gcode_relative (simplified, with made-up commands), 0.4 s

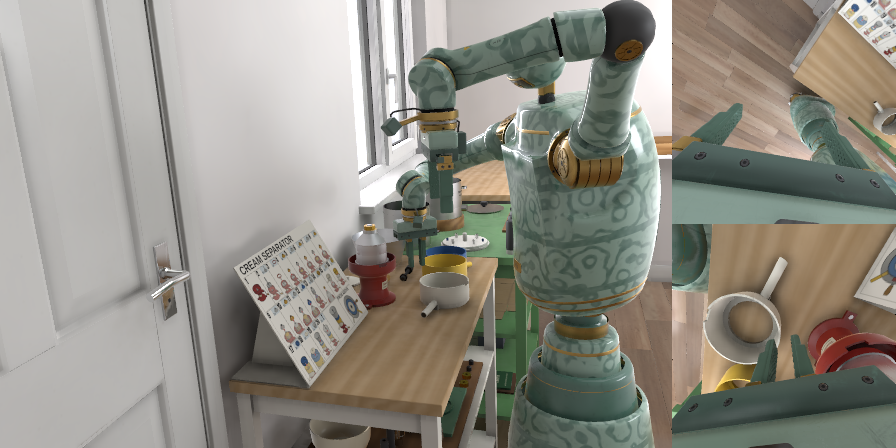R 375 -208 124, 0 0 -100, 97 22 0, 20. L 390 380 424, 0 0 -100, 0 -100 0, 110. Base. Camera 554 1473 662, 2 -97 -24, -100 0 -8

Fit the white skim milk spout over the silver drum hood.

T1 G91 G1 X-6.2 Y3.2 Z-23.3 A0.0 B0.0 C-2.0 S20.5
